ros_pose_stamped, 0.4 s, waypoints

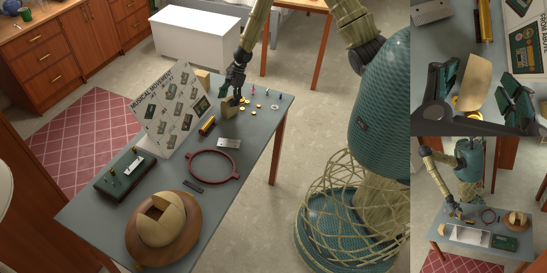R 567 -469 891, 36 18 -92, 45 -89 0, 77. Camera 841 638 1838, -9 -68 -72, -98 20 -7
pose: {position: {x: 0.5666, y: -0.4693, z: 0.8914}, orientation: {x: -0.952, y: -0.228, z: -0.199, w: 0.047}}
gripper: {position: 0.0768}

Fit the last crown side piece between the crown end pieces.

pose: {position: {x: 0.5703, y: -0.4665, z: 0.8833}, orientation: {x: -0.951, y: -0.230, z: -0.201, w: 0.044}}
